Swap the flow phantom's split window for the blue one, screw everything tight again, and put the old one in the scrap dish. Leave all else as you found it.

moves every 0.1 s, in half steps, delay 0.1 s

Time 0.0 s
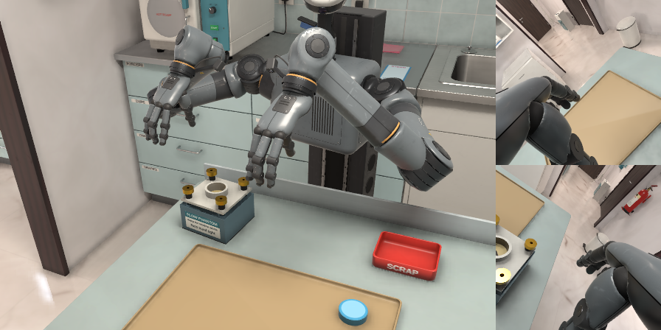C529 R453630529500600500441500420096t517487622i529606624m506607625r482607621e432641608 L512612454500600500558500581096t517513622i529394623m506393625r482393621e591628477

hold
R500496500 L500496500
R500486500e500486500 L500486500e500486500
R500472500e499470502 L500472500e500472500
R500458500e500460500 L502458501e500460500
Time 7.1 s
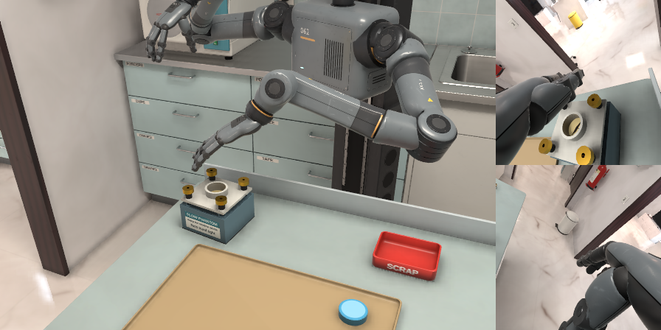C529 R448596586500600500422500438096t517487622i529606623m506607625r482607621e459601676 L490641506500600500600500509006t559407585i532370609m506398625r481387617e599621496

Lt479515510m500563444r506576443
Lt486511505
Lt494505501i499508504
Lt497503500m500500493r500499493
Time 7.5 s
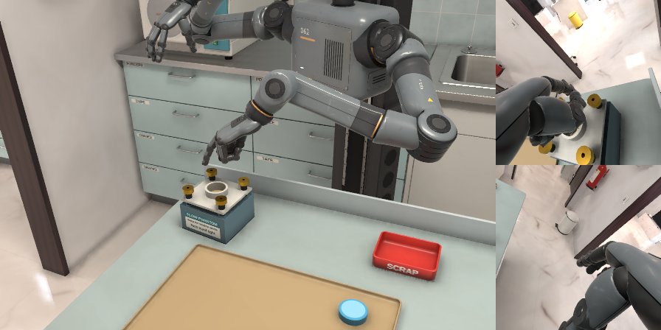C529 R448596586500600500422500438096t517487622i529606623m506607625r482607621e459601676 L490641506500600500600500509000t538422595i530386619m506460570r487463562e599621496

L498504499t497500499m500499495
L495524496t498500500m500499496
L491542494500498500500t499500500
L488536502
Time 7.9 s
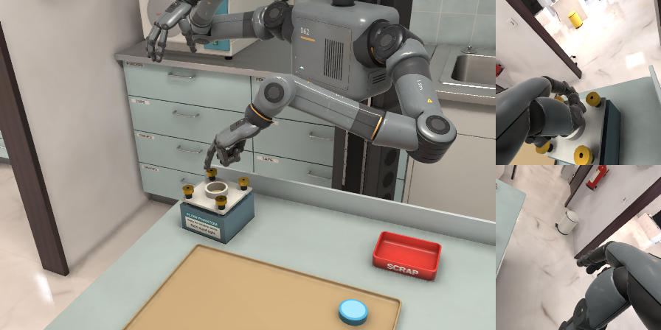C529 R448596586500600500422500438096t517487622i529606623m506607625r482607621e459601676 L489646505500600500600500509000t535422594i530390621m506459565r487462560e599623497

L493522508
L505508509
L522502504
L535500505
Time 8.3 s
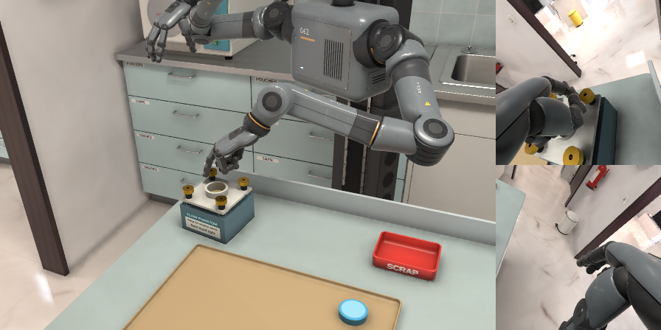C529 R447597586500600500422500438096t517487622i529606623m506607625r482607621e459601676 L489649506500600500600500509000t535423594i530390621m506459565r487462560e599625498

L540500514i500499499
L529500529
L513498542
L490500548i500501500
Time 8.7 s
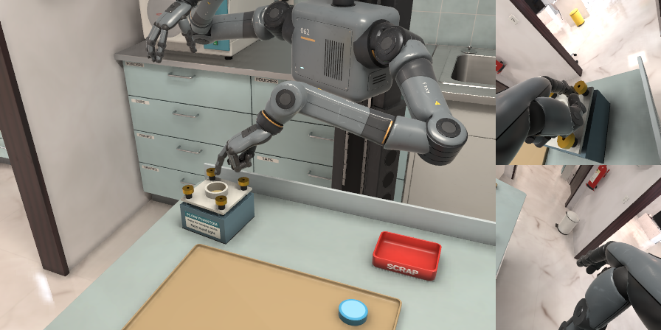C529 R448596586500600500422500437096t517487622i529606623m506607625r482607621e459601676 L496649509500600500599500511000t535423594i529391621m506460565r487462560e606624498

L470498538
L458500513
L457500489i500496499
L469500469
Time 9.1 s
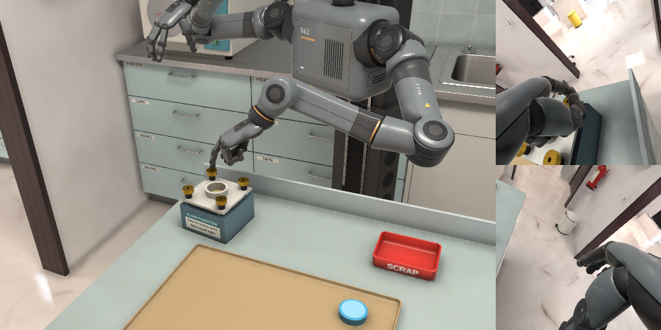C529 R448596587500600500422500438096t517487622i529606623m506607625r482607621e459601676 L489649516500600500600500509000t535423594i529393621m506460565r487462560e599626499

L487500456
L511500455i500499500
R503500497 L530500467
L541500488
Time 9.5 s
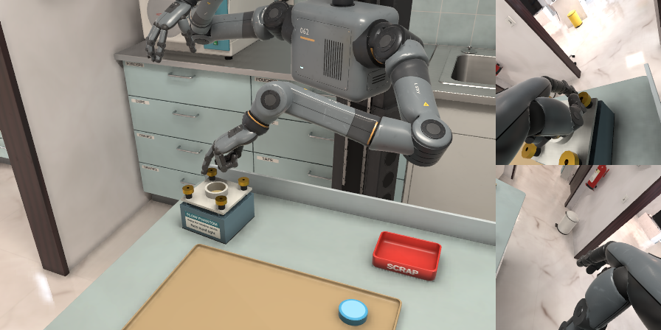C529 R447597586500600500422500438096t517487622i529606623m506607625r482607621e459601676 L488649507500600500600500509000t535423594i530388620m506460565r487462560e598625498

R502498501 L541498510
L528498528
R499500504 L509500542
L488500547
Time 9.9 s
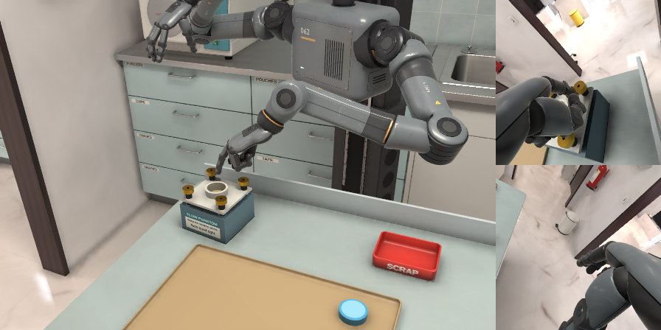C529 R448596586500600500422500437096t517487622i529606623m506607625r482607621e459601676 L496648509500600500599500510000t535423594i529390621m506460565r487462560e606624498

L469500535i500499499
L459500512i500498499
L457500489
L468500468i501495498
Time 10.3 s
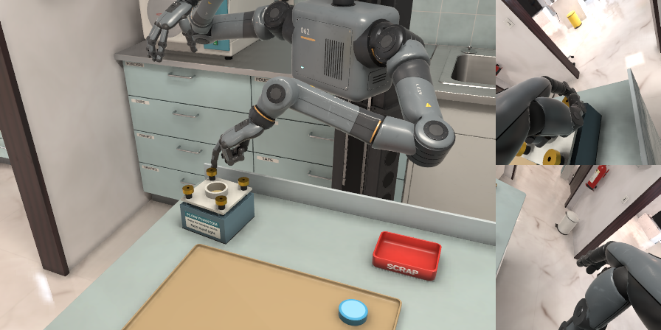C529 R448596587500600500422500438096t517487622i529606623m506607625r482607621e459601676 L490649516500600500600500509000t535423594i529395622m506460565r487462560e600626499

L484500455i501494498
R501500496 L510500454i500497498
R503498497 L531500465
L542500487i500502501
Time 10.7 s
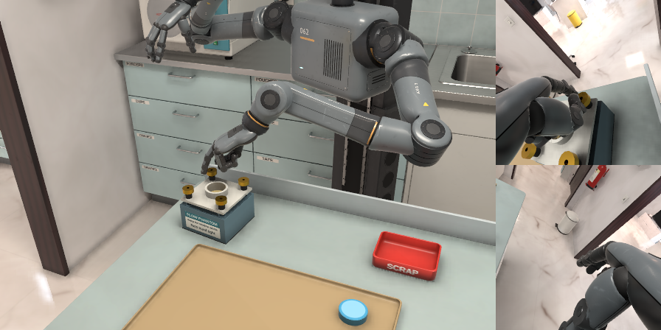C529 R447597586500600500422500438096t517487622i529606623m506607625r482607621e459601676 L488649508500600500600500509000t535423594i530387619m506460565r487462560e598625498

L539498509i500501501
L527498530
L509500542i500503501
L488502547
